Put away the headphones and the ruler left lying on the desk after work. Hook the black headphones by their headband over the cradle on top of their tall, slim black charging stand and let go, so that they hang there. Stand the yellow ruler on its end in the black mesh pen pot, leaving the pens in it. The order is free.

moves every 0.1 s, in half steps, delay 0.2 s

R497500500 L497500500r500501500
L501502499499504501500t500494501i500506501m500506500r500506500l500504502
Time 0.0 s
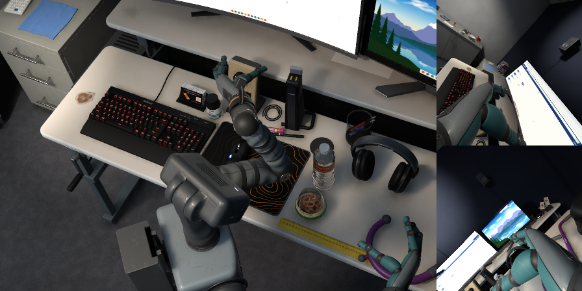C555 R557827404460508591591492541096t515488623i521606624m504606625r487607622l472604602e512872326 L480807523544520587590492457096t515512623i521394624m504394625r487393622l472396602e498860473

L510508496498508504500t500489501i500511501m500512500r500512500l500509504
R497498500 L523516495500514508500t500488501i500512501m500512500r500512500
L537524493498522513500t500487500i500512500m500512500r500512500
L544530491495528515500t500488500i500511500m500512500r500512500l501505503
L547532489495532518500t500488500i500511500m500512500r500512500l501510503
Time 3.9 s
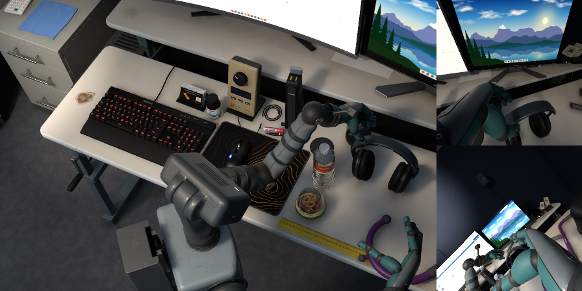C555 R557827404460508591591492541096t515488623i521606624m504606625r487607622l472604602e512872325 L562864501548584475454500411047t515484625i521422626m504422625r488422622l472419609e486875476

L499500499
L502508496
L507516493e493504507
L512522492e488504511
L513524493e493506504
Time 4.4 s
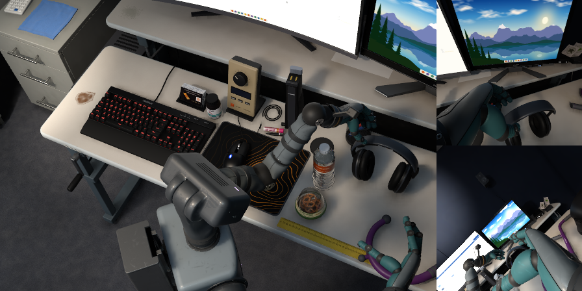C555 R557827404460508591591492541096t515488623i521606624m504606625r487607622l472604602e512872325 L563866501548584475454500411047t515484625i521422626m504422625r488422622l472419609e485875477

L510522493
L509520495
L504512496
hold
hold
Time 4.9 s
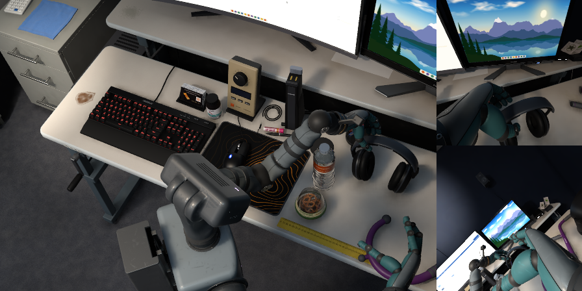C555 R557827404460508591591492541096t515488623i521606624m504606625r487607622l472604602e512872325 L567871499548584475454500411047t515484625i521422626m504422625r488422622l472419609e484877476

Lt500497500i500503500m500503500r500503500l500502500
Lt500495500i500506500m500505500r500505500l500504500
Lm500505500r500505500l500504500
Lt500495500i500506500m500505500r500505500l500504500
Lt500496500i500506500m500505500r500505500l500504500
Lt500496500i500506500m500505500r500505500l500504500
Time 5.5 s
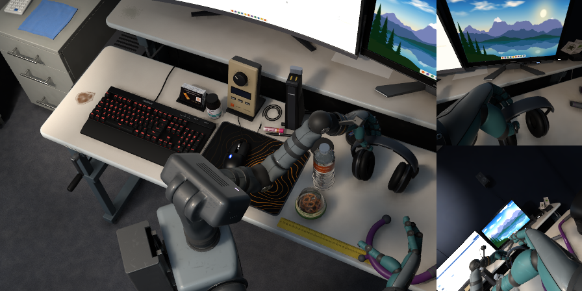C555 R557827404460508591591492541096t515488623i521606624m504606625r487607622l472604602e512872325 L567871499548584475454500411036t515479625i521429626m504428625r488427622l472424609e484877476

Lt500495500i500506500m500505500r500505500l500504500
Lt500495500i500506500m500505500r500505500l500505500
Lt500500499i500501500m500505500r500505500l500505500
Lt500494499i500504499m500501500r500507500l500507500
Lt501484496i500508497m500501498r500502499l500508500
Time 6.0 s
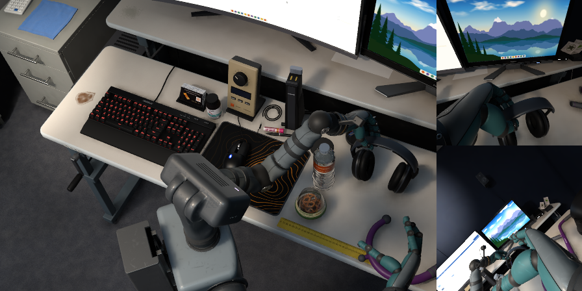C555 R557827404460508591591492541096t515488623i521606624m504606625r487607622l472604602e512872325 L566871499548584475454500411027t515477625i521435626m504435626r488434622l472431609e484877476

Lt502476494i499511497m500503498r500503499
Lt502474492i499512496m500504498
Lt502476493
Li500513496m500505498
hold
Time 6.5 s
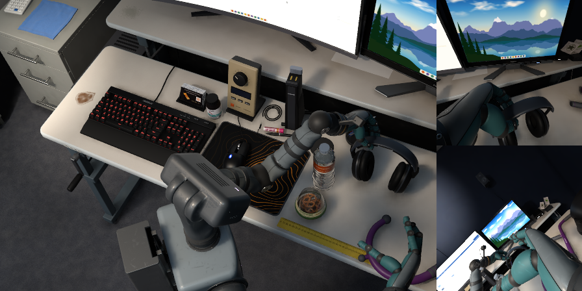C555 R557827404460508591591492541096t515488623i521606624m504606625r487607622l472604602e512872325 L567871499548584475453500411025t515474625i521435626m504435625r487435622l472439609e484877476

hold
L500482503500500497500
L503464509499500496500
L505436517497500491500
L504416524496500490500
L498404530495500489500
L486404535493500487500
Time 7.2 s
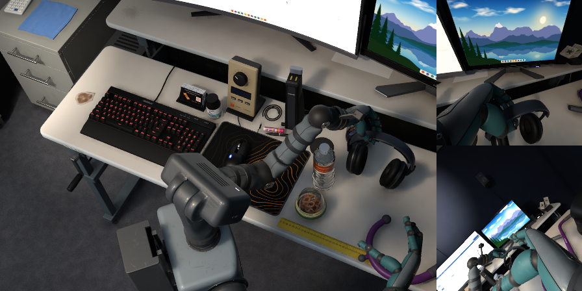C555 R557827404460508591591492541096t515488623i521606624m504606625r487607622l472604602e512872325 L568862502551582473453501412025t516475625i521435626m504435625r487436622l472439609e488871479

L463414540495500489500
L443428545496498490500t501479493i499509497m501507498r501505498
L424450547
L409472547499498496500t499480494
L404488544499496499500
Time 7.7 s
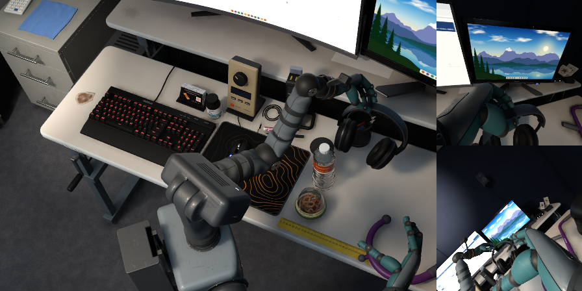C555 R557827404460508591591492541096t515488623i521606624m504606625r487607622l472604602e512872325 L560839513559575470454501411022t516472624i521438625m504433626r487436622l472439609e489861487

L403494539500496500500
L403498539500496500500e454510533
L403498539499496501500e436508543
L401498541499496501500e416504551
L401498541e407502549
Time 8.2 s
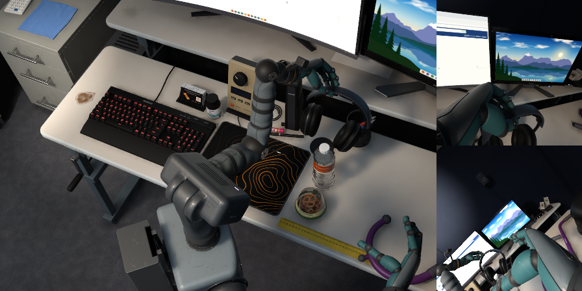C555 R557827404460508591591492541096t515488623i521606624m504606625r487607622l472604602e512872325 L534837525562574473457502410022t516472624i521438625m504434626r487436622l472439609e476864497

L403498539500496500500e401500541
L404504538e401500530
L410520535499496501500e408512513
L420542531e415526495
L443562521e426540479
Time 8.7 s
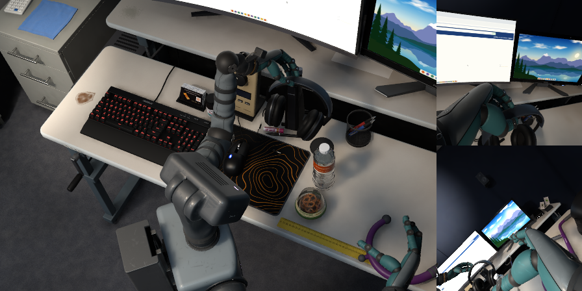C555 R557827404460508591591492541096t515488623i521606624m504606625r487607622l472604602e512872325 L507838537563574475461502408022t516473624i521438625m504434626r487436622l472439609e449865506

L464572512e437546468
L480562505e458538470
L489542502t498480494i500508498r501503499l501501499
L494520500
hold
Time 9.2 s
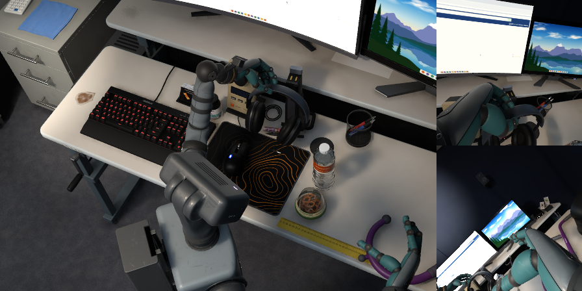C555 R557827404460508591591492541096t515488623i521606624m504606625r487607622l472604602e512872326 L496855541562574475461501408022t516473624i521438625m504434626r487436622l472439609e435876499

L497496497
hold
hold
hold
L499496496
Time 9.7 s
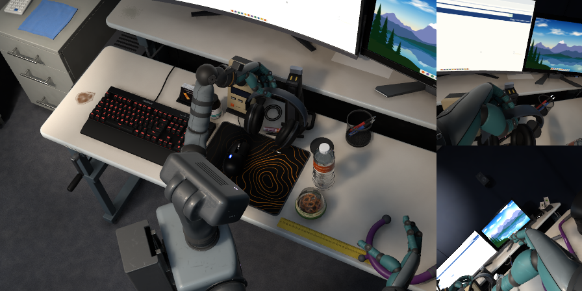C555 R557827404460508591591492541096t515488623i521606624m504606625r487607622l472604602e512872326 L495857542562574475462501408022t515473624i521439625m504434626r488436622l473438609e435876499

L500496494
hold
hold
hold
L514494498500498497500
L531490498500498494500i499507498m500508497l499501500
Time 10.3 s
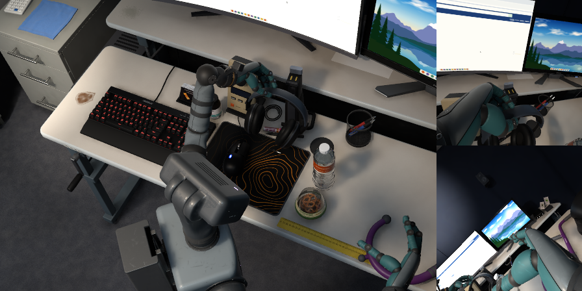C555 R557827404460508591591492541096t515488623i521606624m504606625r487607622l472604602e512872326 L496856541562574475462501408022t515473624i521439625m504434626r488436622l473438609e435876499

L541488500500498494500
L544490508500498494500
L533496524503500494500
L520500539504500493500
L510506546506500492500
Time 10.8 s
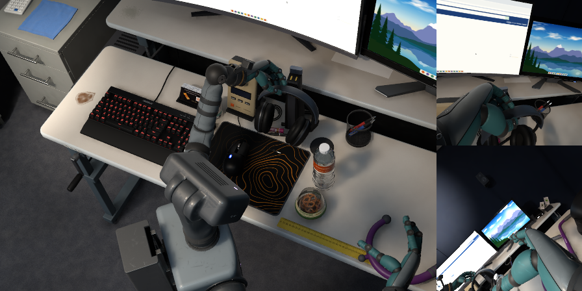C555 R557827404460508591591492541096t515488623i521606624m504606625r487607622l472604602e512872326 L506855543566572476463503407022t515473624i521439625m503434626r488436622l471438609e439874501

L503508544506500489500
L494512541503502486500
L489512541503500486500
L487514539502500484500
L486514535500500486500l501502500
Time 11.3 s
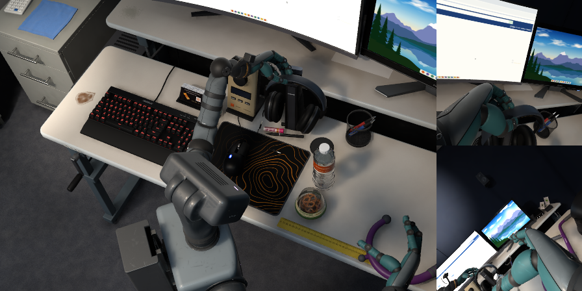C555 R557827404460508591591492541096t515488623i521606624m504606625r487607622l472604602e512872325 L508858556572566477462510408021t515473624i520439625m503434626r488436622l471438609e441875501

L487516524500500489500
L490516512500500492500
L491518505500500494500
L491518503499500496500
L490518501499498496500
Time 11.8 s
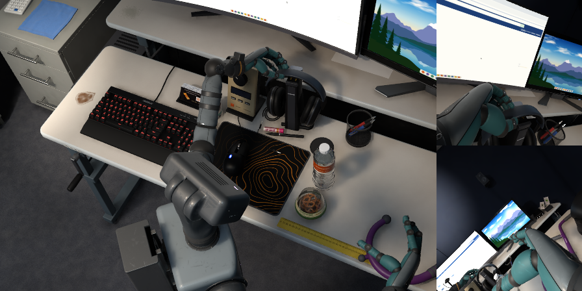C555 R557827404460508591591492541096t515488623i521606624m504606625r487607622l472604602e512872325 L505863563579557478463515408021t515473624i520439625m503434626r488436622l472439609e441877499

L492516500499498496500
hold
L496506498
hold
L499504499
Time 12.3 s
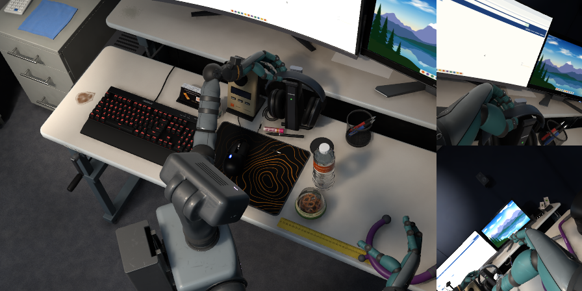C555 R557827404460508591591492541096t515488623i521606624m504606625r487607622l472604602e512872326 L504866564581554478465515408021t515472624i521438626m503434626r488436622l472439609e441878497

L499498499500500500500
hold
hold
hold
hold
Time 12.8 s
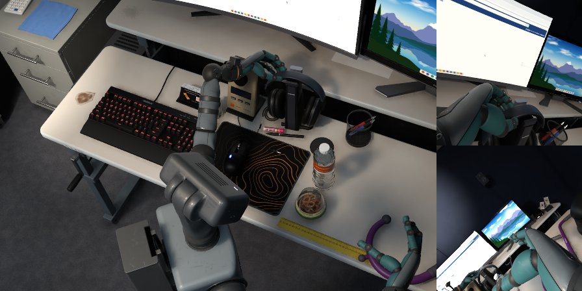C555 R557827404460508591591492541096t515488623i521606624m504606625r487607622l472604602e512872326 L504866564581554478465516408021t515472624i520438626m504434626r488436622l472439609e441878497

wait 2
Lm501509496r500504498l501500500
Lt498481494i500507498m501508496
Lt499491498i500503499m501504499r500502499l500501500
Lt500501500i500499500m499500500r500500501l499500500
Lm500499500r500499500l500499500
Lt500501500i500498500m500498500r500498500l500498500
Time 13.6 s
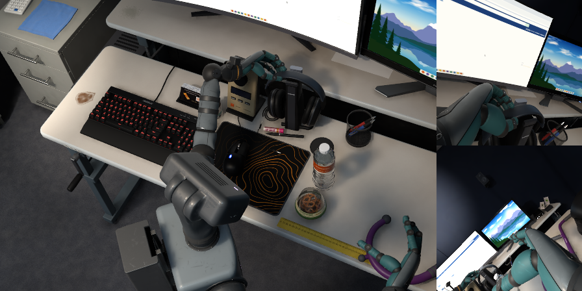C555 R557827404460508591591492541096t515488623i521606624m504606625r487607622l472604602e512872326 L504866564581554478465515408022t516473625i521438625m504433626r488436621l472439609e441878497

Lt500501500i500497500m500498500r500497500l500497500
Lt500503500i500496500m500497500r500496500l500497500
Lt500508500i500489500m500492500r500492500l500489500
Lt499507500i500490500m500493500r500492500l500488500
Lt499504500m500496500l500489500
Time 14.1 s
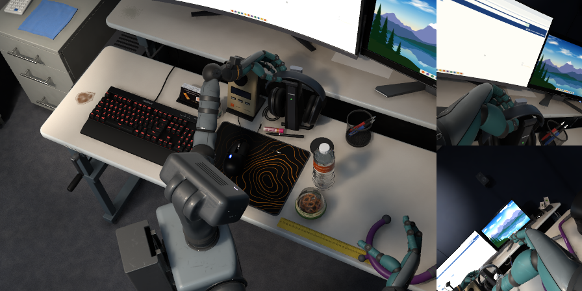C555 R557827404460508591591492541096t515488623i521606624m504606625r487607622l472604602e512872326 L504866564581554478465515408030t516477625i521434625m504430626r488431622l472435609e441878497

hold
hold
hold
L492494500
L480490502499502501500
L472476499
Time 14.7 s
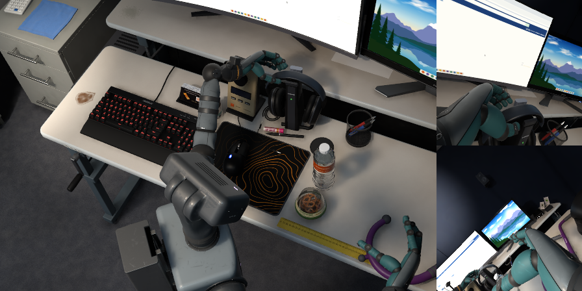C555 R557827404460508591591492541096t515488623i521606624m504606625r487607622l472604602e512872326 L504866564581554478465515408043t515482625i521425625m504424626r488424622l472422609e441878498

L471458492
L484444477
L504436461
L513442458
L511456468
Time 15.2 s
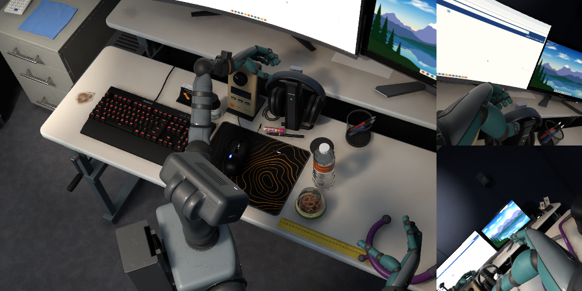C555 R557827404460508591591492541096t515488623i521606624m504606625r487607622l472604602e512872326 L498856562581554477464514408043t515482625i521425625m504424626r488424622l472422609e439875500

L506474480
hold
hold
hold
hold
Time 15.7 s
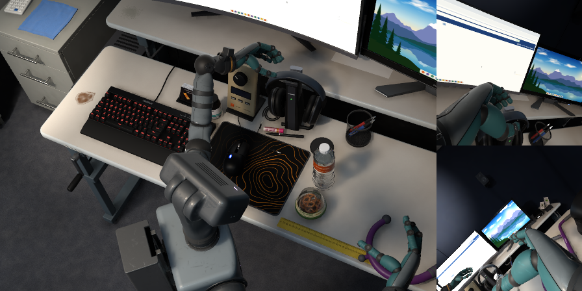C555 R557827404460508591591492541096t515488623i521606624m504606625r487607622l472604602e512872326 L501848556581555477464514408043t515482625i521425625m504424626r488424622l472422609e439874501

Li500499500
Lt500504500i500494501m501506497r500502499
Lt500513501i498484502m501521485r500516492l502508499
Lt500523500i496478500m501527469r501532473l505526490
Lt500525498i495477497m502523456r502532455l507538468
Lm501512469r502518459l504527458
Lm501503483r500504477l501510464
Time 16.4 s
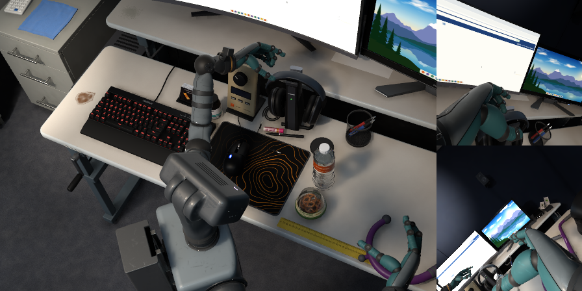C555 R557827404460508591591492541096t515488623i521606624m504606625r487607622l472604602e512872326 L501848556581554477464514408062t515504625i517401626m505453593r489457593l477451597e439874501

Lm500501494r500499490l500501484
Lm500500496r500499496
L499498493501500501500t501494501i500503501r501499496l501500497
L504498477503500503500t501489501i500508501
L510500458503500506500t500487501i500511502
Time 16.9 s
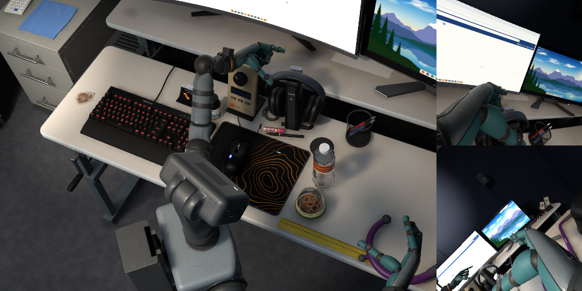C555 R557827404460508591591492541096t515488623i521606624m504606625r487607622l472604602e512872326 L501848556580555477464515408069t515510624i515395624m506457574r490460567l479462562e439874501

L518502431502500511500t500489498i500513498
L524504409504502516500t500490492i500512492
L527504398504502519500t501487483i500511487
L529504393504502519500i500511485
L530504392504502519500t499496491i500504492
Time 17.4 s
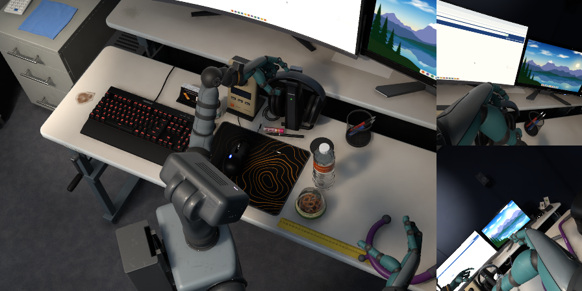C555 R557827404460508591591492541096t515488623i521606624m504606625r487607622l472604602e512872326 L506849536573565479462513408038t516489617i516416618m506457574r490460566l479461560e438879497

L532506393504502519500t499497496i500503495
L536506395504502519500t499498500i500501500
L537508399504504519500t501494499i501505499m500500498r500500498l500500498e497448541
L537512411504504516500t500498499i500500499m501500500r499500500l500500499e488426552
L536514422502502514500t501495498i501506497m500500499r500500499l500500499e511426547
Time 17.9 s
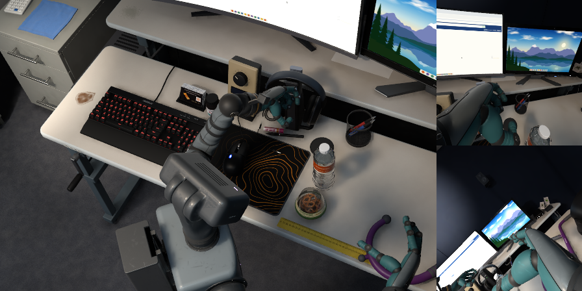C555 R557827404460508591591492541096t515488623i521606624m504606625r487607622l472604602e512872326 L515852508560578481459510409027t516482607i516424609m506457574r490460565l479461559e438873502

L536518428502502514500t500503500i500499500m500500501r500500501l500500501
L535522429502502514500
L535524426502502514500
L529528426502502511500t500501500e587500484
L522532427502502511500e570484489
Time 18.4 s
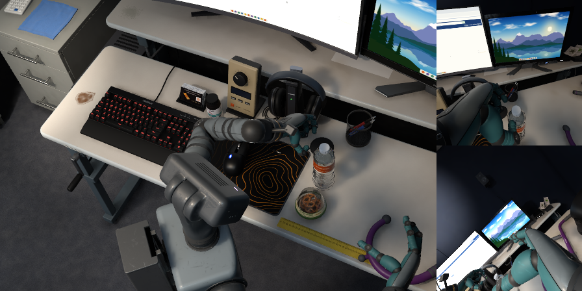C555 R557827404460508591591492541096t515488623i521606624m504606625r487607622l472604602e512872326 L525858487549586483457507410027t516483607i516424608m506457574r490460566l479461560e452861508

L516536430502502511500e557462499
L512546428502502514500e555450500
L508556427502502514500e558454492
L505568429502502514500e559470481
L506580434502502514500e557490471
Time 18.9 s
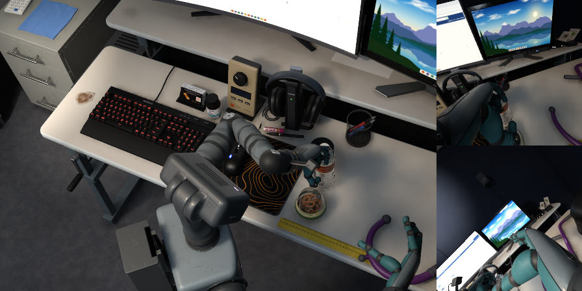C555 R557827404460508591591492541096t515488623i521606624m504606625r487607622l472604602e512872325 L530870467539591486455505411027t516483607i516424608m506457574r490460566l479461560e470852506

L510588438501502513500e553504463
L512592442502502511500e552502462
L514594448502502511500e545514458
L517594451501500510500e537534452
L517594454501500510500e528544451
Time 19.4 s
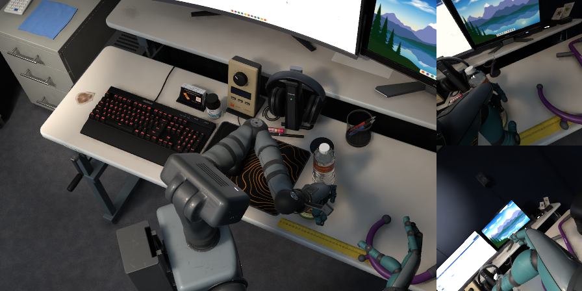C555 R557827404460508591591492541096t515488623i521606624m504606625r487607622l472604602e512872325 L533894451528595488454502411027t516483607i516424608m506457574r490460566l479461560e485852496

L515588461503502509500e520542454
L508572476e509532469
L502552490499500501500
L499526499499500501500
L497508500
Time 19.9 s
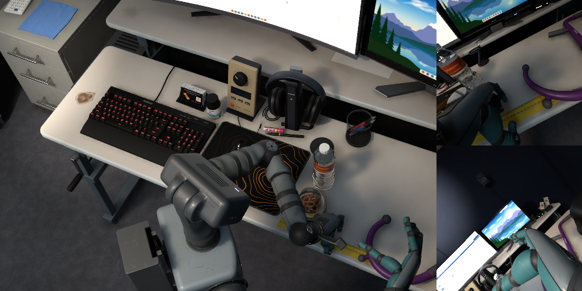C555 R557827404460507591591492541096t515488623i521606624m504606625r487607622l472604602e512872325 L536916442521597489454500411027t516483607i516424608m506457574r490460566l479461560e489862486

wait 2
L499498501
hold
L498498504
L497500506
hold
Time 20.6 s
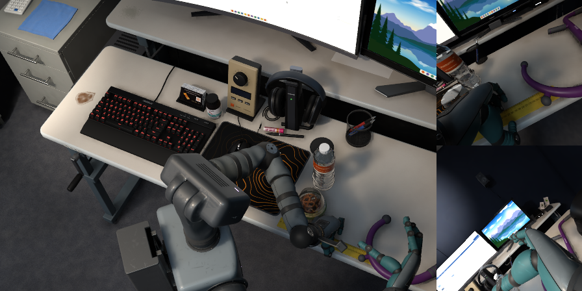C555 R557827404460508591591492541096t515488623i521606624m504606625r487607622l472604602e512872325 L536917442521597489454500411027t516483607i516424608m506457574r490460566l479461560e489862486

hold
L497510500
L497520500
L497520500499500499500
L497516500
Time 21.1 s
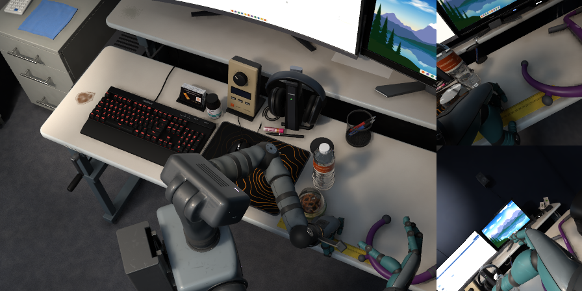C555 R557827404460508591591492541096t515488623i521606624m504606625r487607622l472604602e512872325 L536919442521597489454500411027t516483607i516424608m506457574r490460566l479461560e488863485

L497514503
L499510501
L499506501
Li500499500
hold
